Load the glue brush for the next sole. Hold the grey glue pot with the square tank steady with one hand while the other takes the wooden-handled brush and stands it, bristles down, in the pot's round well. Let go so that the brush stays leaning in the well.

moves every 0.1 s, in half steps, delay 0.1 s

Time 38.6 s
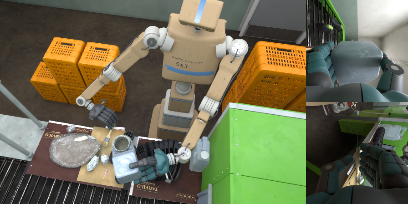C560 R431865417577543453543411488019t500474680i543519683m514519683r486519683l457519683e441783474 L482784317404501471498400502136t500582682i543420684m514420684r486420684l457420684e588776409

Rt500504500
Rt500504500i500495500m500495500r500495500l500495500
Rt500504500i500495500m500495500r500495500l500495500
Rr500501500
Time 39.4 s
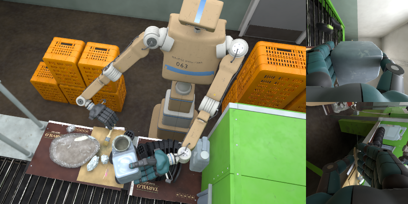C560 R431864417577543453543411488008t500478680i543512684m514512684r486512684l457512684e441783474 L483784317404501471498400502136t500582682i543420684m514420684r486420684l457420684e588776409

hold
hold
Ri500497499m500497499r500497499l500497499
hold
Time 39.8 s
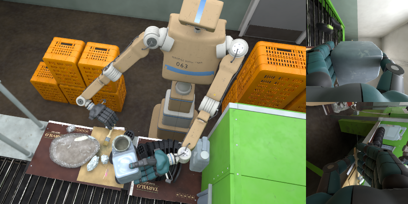C560 R431864417577543453543410488005t500481679i543511683m514511683r486512683l457511683e441783474 L483784317404501471498400502136t500582682i543420684m514420684r486420684l457420684e588776409

hold
R510484509501500502500
R517474513
R521466516
R521462512 L505490509
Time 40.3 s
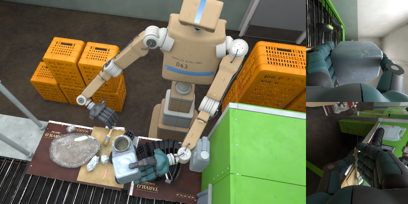C560 R433862419577544454544411488004t500481679i543511683m514511683r486511683l457511683e440785485 L482784317404501471498400502136t500582682i543420684m514420684r486420684l457420684e588776409

R517464507498502501500
R516470503m500497499r500497499
R511480502i500497499m500497499
Rr500497499l500497499
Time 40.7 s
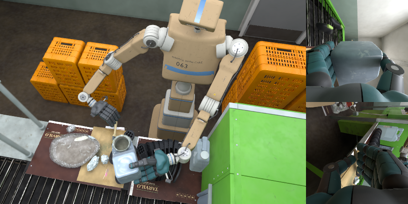C560 R436856419576544453544411488001t500483679i543510683m514510683r486510683l457510683e439784499 L483784317404501471498400502136t500582682i543420684m514420684r486420684l457420684e588776409

Rm500497499
hold
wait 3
R505494502
hold
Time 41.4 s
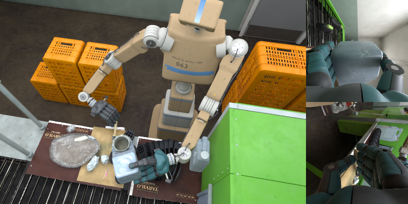C560 R436856420576544453544411488001t500483679i543510683m514510683r486510683l457510683e439784500 L482784317404501471498400502136t500582682i543420684m514420684r486420684l457420684e588776409

hold
hold
R504490501503502497500
R504486501506504492500
R504480501509506488500
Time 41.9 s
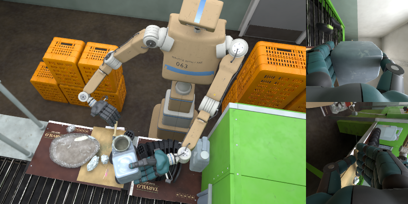C560 R437855419577543453542410486001t500483679i543510683m514510683r486510683l457510683e439784500 L482784317404501471498400502136t500582682i543420684m514420684r486420684l457420684e588776409

R506476500511508483500
R508472499514510478500
R508468497517510475500
R508466497519512474500
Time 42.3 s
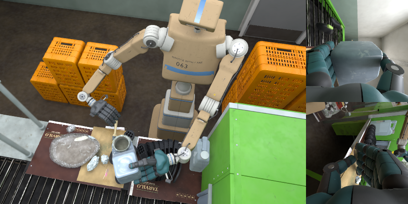C560 R437851419579537451528407475001t500483679i543510683m514510683r486510683l457510683e439784499 L482784317404501471498400502136t500582682i543420684m514420684r486420684l457420684e588776409

R508466497518512472500
R508466499518512472500
R508462497518514472500
R506458492522514477500
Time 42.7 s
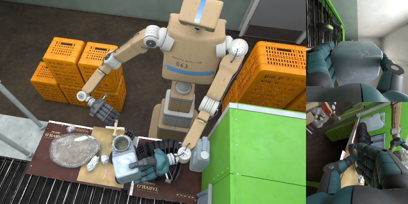C560 R438844418581528449506408460001t500483679i543510683m514510683r486510683l457510683e439783499 L482784317404501471498400502136t500582682i543420684m514420684r486420684l457420684e588776409

R504452486525514481500
R500446483528512482500
R497444480528512484500
R498434475529512486500
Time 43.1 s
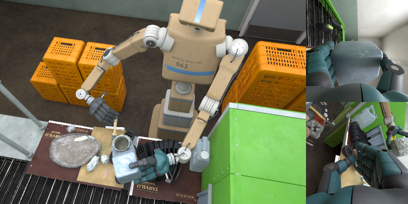C560 R438835414580526446488419443001t500483679i543509683m514510683r486509683l457509683e437780504 L483784317404501471498400502136t500582682i543420684m514420684r486420684l457420684e588776409

R498420471528510490500
R497408467526506495500
R497402467523502498500
R497396467517500500500
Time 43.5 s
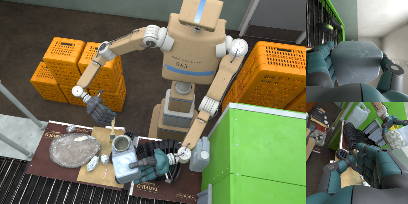C560 R437818407579533448480434428001t500483679i543509683m514509683r486509683l457509683e430770508 L482784317404501471498400502136t500582682i543420684m514420684r486420684l457420684e588776409

R498394469515500501500
R499396473513498502500
R502396476509498501500
R503394478507498502500
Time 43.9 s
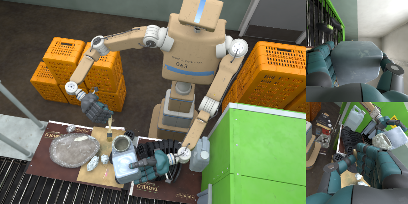C560 R436797400579540453481443420001t500483679i543509683m514509683r486509683l457509683e423756505 L482784317404501471498400502136t500582682i543420684m514420684r486420684l457420684e588776409

R504394482
R505394483503498501500
R505394485503496501500
R506394487501496502500
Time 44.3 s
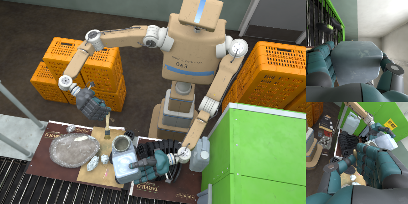C560 R436776395579543456484447417001t500483679i543509683m514509683r486509683l457509683e418741502 L482784317404501471498400502136t500582682i543420684m514420684r486420684l457420684e588776409

R508394487501498502500
R510394486503498501500 Lt500485503l500510502
R515396482503496501500t500504499m500497499
R529404475504496499500
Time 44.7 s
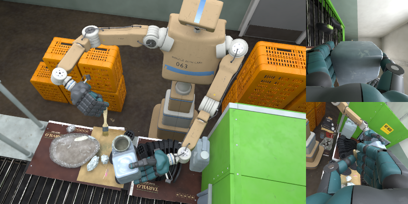C560 R437754391579546460487449415001t500483679i543509683m514509683r486509683l457509683e416729497 L482784317404501471498400502136t500582682i543420684m514420684r486420684l457420684e588776409

R546414467504498499500
R561432462506498498500
R569448461506498498500
R570464463503500497500
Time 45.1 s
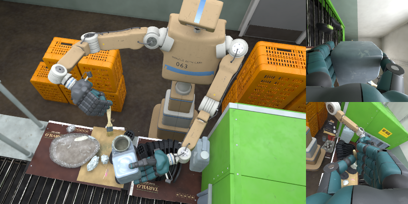C560 R446738383580548464488453413000t500483679i543509683m514509683r486509683l457509683e416730486 L482784317404501471498400502136t500582681i543420684m514420684r486420684l457420684e588776409

R563476469503500497500
R553496477
R541510485
R530516494
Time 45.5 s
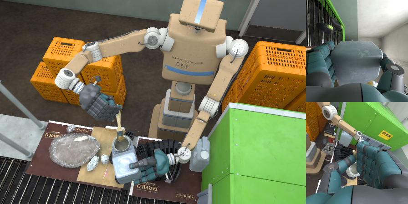C560 R459736376581548465488455411000t500483679i543509683m514509683r486509682l457509682e418737475 L483784317404501471498400502136t500582681i543420684m514420684r486420684l457420684e588776410

R521514499
R511508502t500503499l500499500
Rt500501500i500499500m500498499r500499500
Rt500500501
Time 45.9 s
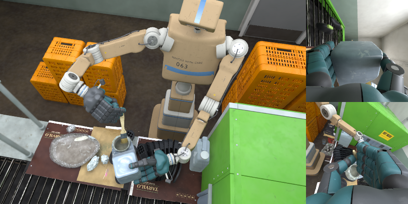C560 R462739375581547465488455412000t500483679i543509683m514509683r486509682l457509683e419740474 L482784317404501471498400502136t500582681i543420684m514420684r486420684l457420684e588776410

Rt500501500
R504496505t500500501i500500501m500499500r500500501l500500501
Rt500501500
R499500509500502500500
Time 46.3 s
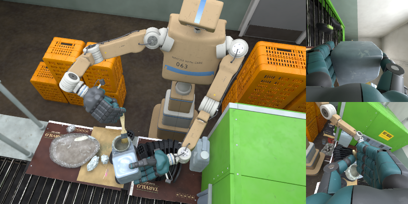C560 R462739375581547465488455412002t500482680i543509683m514509683r486509683l457509683e419740474 L482784317404501471498400502136t500582681i543420684m514420684r486420684l457420684e588776410

R493510515499504498500t500502499i500499499m500498499r500499499l500499499
R488522521497506499500i500498499r500498499l500498499
R485532522496508499500
R488538519495506498500
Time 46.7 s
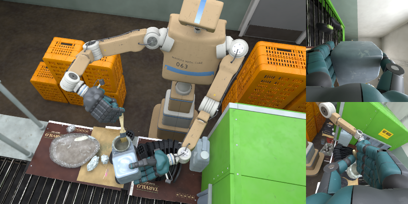C560 R460743377580546462485454412001t500482680i543509683m514509683r486509683l457509683e418739480 L482784317404501471498400502136t500582681i543420684m514420684r486420684l457420684e588776410

R495544515495504498500
R500548506493502498500
R502548506489502500500
R502546506489502500500
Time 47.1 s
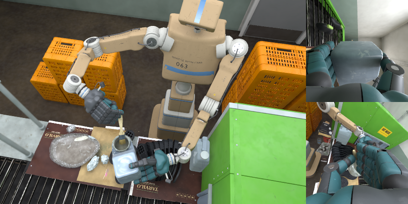C560 R458753378580543458481451415001t500482680i543509683m514509683r486509683l457509683e418741487 L482784317404501471498400502136t500582681i543420684m514420684r486420684l457420684e588776409

R503540508487504498500t500503500
R503534509487502498500t500502500
R503526509489502500500
R502514506494502500500t500503499
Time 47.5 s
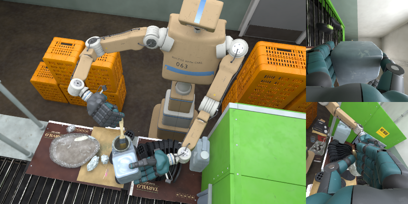C560 R458762379580537453479443420001t500482680i543509683m514509683r486509683l457509683e418745493 L482784317404501471498400502136t500582681i543420684m514420684r486420684l457420684e588776409

Rt500502499
R503496503
hold
hold
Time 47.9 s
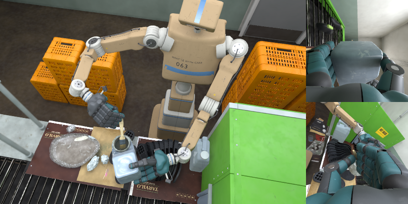C560 R458764379579536451479442421001t500482680i543509683m514509683r486509683l457509683e419747494 L482784317404501471498400502136t500582681i543420684m514420684r486420684l457420684e588776409

hold
hold
R503494508
hold
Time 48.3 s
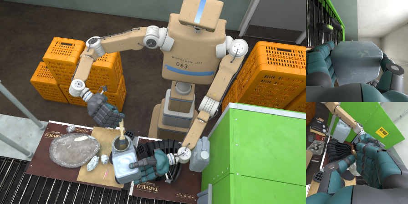C560 R458764379579537452479442421001t500482680i543509683m514509683r486509683l457509683e419746494 L482784317404501471498400502136t500582681i543420684m514420684r486420684l457420684e588776409

hold
hold
Rt500501500m500499500
R502496506t500499500i500501500m500501500r500501500l500501500
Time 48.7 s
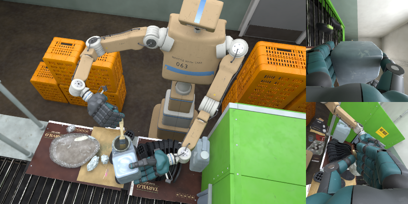C560 R458764379579537452479442421001t500482680i543509683m514509683r486509683l457509683e419746494 L482784317404501471498400502136t500582681i543420684m514420684r486420684l457420684e588776409

hold
Rt500498500i500502500m500502500r500502500l500502500
Rt500498500i500503500m500503500r500503500l500503500
Rt500497500i500503500m500503500r500503500l500503500
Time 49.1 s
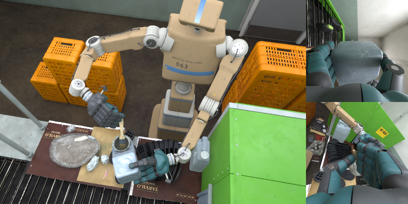C560 R458764379579537452479442421004t500481680i543510683m514510683r486510683l457510683e419746494 L482784317404501471498400502136t500582681i543420684m514420684r486420684l457420684e588776409

Rt500491500i500512500m500512500r500512500l500512500
Rt500486500i500514500m500514500r500514500l500514500
Rt500481500i500519500m500519500r500519500l500519500
Rt500479500i500520500m500520500r500520500l500520500
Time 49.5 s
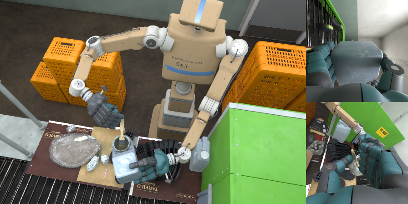C560 R458764379579537452479442421023t500473680i543521683m514521683r486521683l457521683e419746494 L482784317404501471498400502136t500582681i543420684m514420684r486420684l457420684e588776409

Rt500478500i500521500m500521500r500521500l500521500
Rt500478500i500520500m500520500r500520500l500520500
Rt500478500i500520500m500520500r500520500l500520500
Rt500478500i500520500m500520500r500520500l500520500
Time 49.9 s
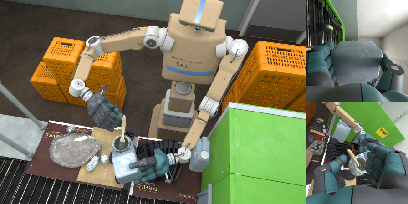C560 R458764379579537452479442421068t500451681i543545683m514545683r486545683l457545683e419746494 L482784317404501471498400502136t500582681i543420684m514420684r486420684l457420684e588776409

Rt500478499i500520500m500520500r500520500l500520500
Rt500478500i500519500m500519500r500519500l500519500
Rt500479500i500516500m500516500r500516500l500516500
Rt500482500i500513500m500513500r500513500l500513500
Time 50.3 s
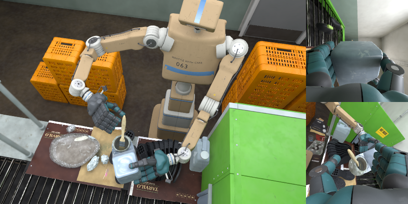C560 R458764379579537452479442421113t500429681i543568684m514568684r486568684l457568684e419746494 L482784317404501471498400502136t500582681i543420684m514420684r486420684l457420684e588776409

Rt500489499i500512500m500512500r500512500l500512500
hold
hold
Rt500499500
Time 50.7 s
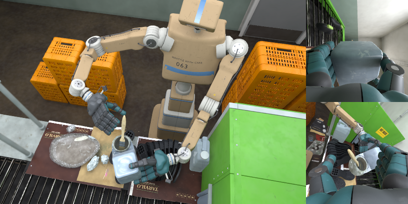C560 R458764379579537452479442421140t500416680i543581684m514581684r486581684l457581684e419746494 L482784317404501471498400502136t500582681i543420684m514420684r486420684l457420684e588776409

hold
R503498508
hold
R501500510
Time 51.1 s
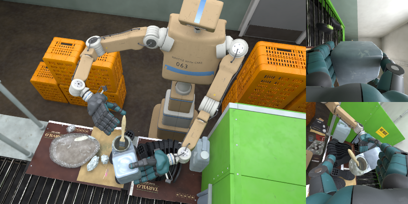C560 R458764379579537452479442421142t500415680i543582684m514582684r486582684l457582684e419746494 L482784317404501471498400502136t500582681i543420684m514420684r486420684l457420684e588776409

R501500510
R501500510
R503500509
R501500510
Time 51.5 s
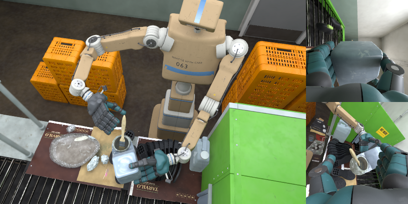C560 R457765380579537451479442421142t500415680i543582684m514582684r486582684l457582684e419745495 L482784317404501471498400502136t500582681i543420684m514420684r486420684l457420684e588776409

R494494513
R481484517
R462472524503504501500
R444460533504506501500
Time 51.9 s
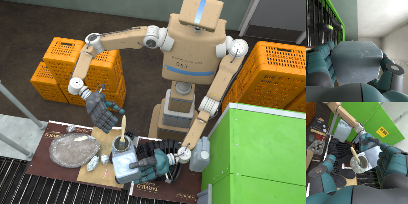C560 R454764382579537451478442421142t500415680i543582684m514582684r486582684l457582684e418743497 L482784317404501471498400502136t500582681i543420684m514420684r486420684l457420684e588776409

R446450521508512499500
R471446495515520499500
R492446471521526499500
R505448460522530501500
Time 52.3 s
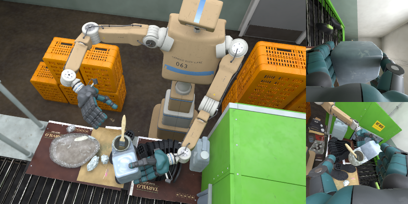C560 R445756384575540447471448420142t500415680i543582684m514582684r486582684l457582684e416726501 L482784317404501471498400502136t500582681i543420684m514420684r486420684l457420684e588776409

R508448457522530501500
R508450457521530499500
R507452455519530500500
R510454456519530500500
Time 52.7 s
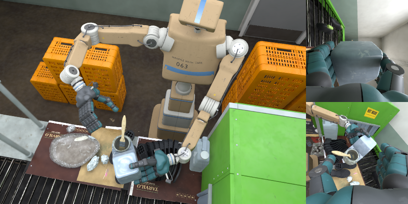C560 R445746372561551439451464420142t500415680i543582684m514582684r486582684l457582684e416723496 L483784317404501471498400502136t500582681i543420684m514420684r486420684l457420684e588776409

R512458456519530500500
R517464452521530499500
R523476452521530499500
R529490450521530499500
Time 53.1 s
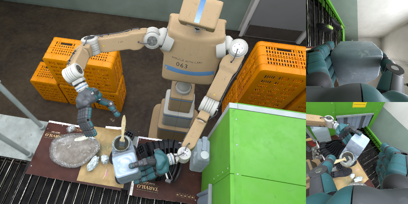C560 R446738361547561437434477428142t500415680i543582684m514582684r486582684l457582684e417731482 L482784317404501470498400502136t500582681i543420684m514420684r486420684l457420684e588776409

R537502449521530499500
R543514449522530501500
R548524449522528501500
R552530450522528501500
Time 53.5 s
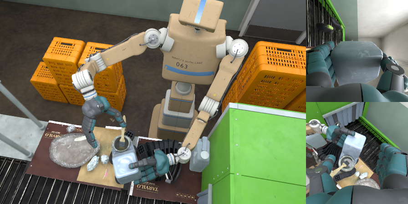C560 R453740349534571438419488442142t500415680i543582684m514582684r486582684l457582684e424742459 L482784317404501470498400502136t500582681i543420684m514420684r486420684l457420684e588776410

R555534447522528501500
R555536447522528501500
R551534452522526501500
R544528461518522502500
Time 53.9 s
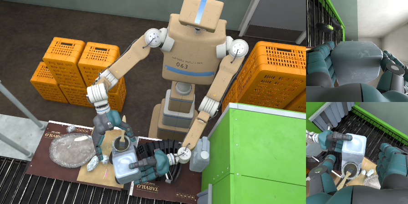C560 R463748337522580444409497459142t500415680i543582684m514582684r486582684l457582684e441751436 L483784317404501470498400502136t500582681i543420684m514420684r486420684l457420684e588776410

R534520471513516502500
R526516482511512500500
R516508490506508500500
hold
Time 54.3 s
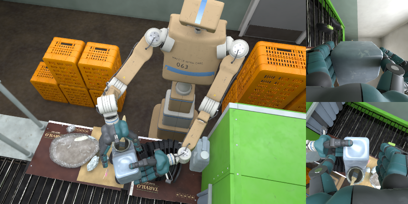C560 R469752330516586451405500470142t500415680i543582684m514582684r486582684l457582684e454753424 L483784317404501471498400502136t500582681i543420684m514420684r486420684l457420684e588776410

hold
hold
hold
hold
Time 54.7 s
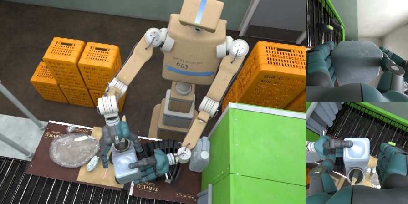C560 R469752330515586451404500471142t500415680i543582684m514582684r486582684l457582684e455753423 L482784317404501471498400502136t500582681i543420684m514420684r486420684l457420684e588776410

R505498502
hold
hold
hold
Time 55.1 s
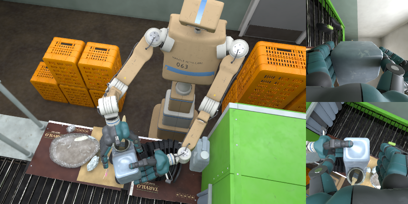C560 R469753329515586451404500471142t500415680i543582684m514582684r486582684l457582684e455753423 L482784317404501471498400502136t500582681i543420684m514420684r486420684l457420684e588776410

R504516499
R506536494
R508552493
R507556491
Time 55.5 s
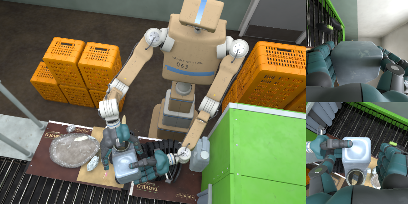C560 R469758328516586451404500470142t500415680i543582684m514582684r486582684l457582684e456755423 L482784317404501471498400502136t500582681i543420684m514420684r486420684l457420684e588776410

R508558493
R508554493
R509542495
R506528498
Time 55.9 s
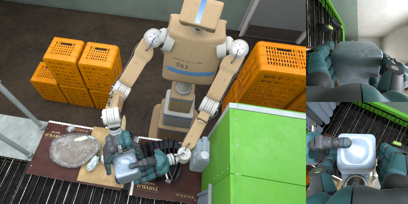C560 R470771326516586451404501470142t500415680i543582684m514582684r486582684l457582684e459763425 L482784317404501471498400502136t500582681i543420684m514420684r486420684l457420684e588776410

R504512501
hold
hold
hold
